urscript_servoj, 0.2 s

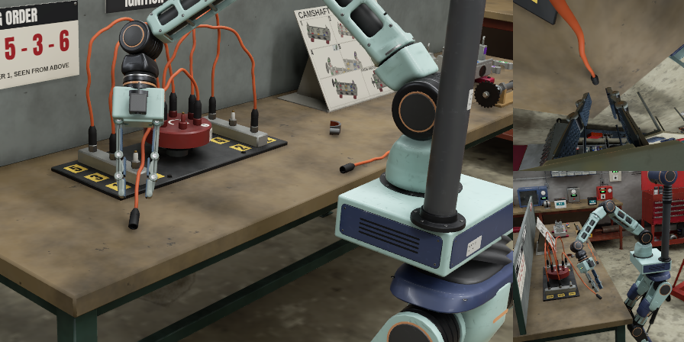R joints -5 44 28 88 11 61 65, 438 327 80, -36 37 -86, -70 -71 -1, 36. Torso joints 352. Base. Camera -655 1306 659, 60 -72 -35, -76 -65 5
servoj([-0.0844, 0.7726, 0.4916, 1.5374, 0.1997, 1.0679, 1.1379])
rq_move(189)
set_torso([0.352])
set_base([0.000, 0.000, 0.0000])

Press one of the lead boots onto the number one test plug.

servoj([-0.0818, 0.8110, 0.4842, 1.5139, 0.2163, 1.0637, 1.1465])
